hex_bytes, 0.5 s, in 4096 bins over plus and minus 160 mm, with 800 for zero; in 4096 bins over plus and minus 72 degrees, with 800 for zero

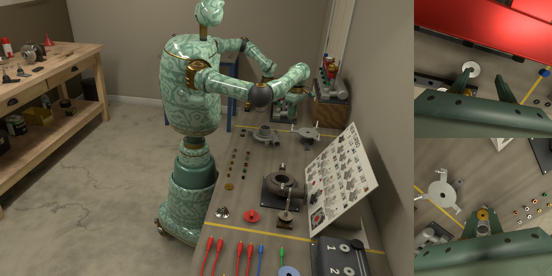R 402 654 1332, -1 100 -1, -62 -1 -78, 24. L 358 767 1769, 0 100 0, -16 0 -99, 56. Base. Camera 851, 0 50 86, 100 0 0

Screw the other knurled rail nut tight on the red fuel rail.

6D926C7177FD8036A8FE68008008008008008007CB800800800
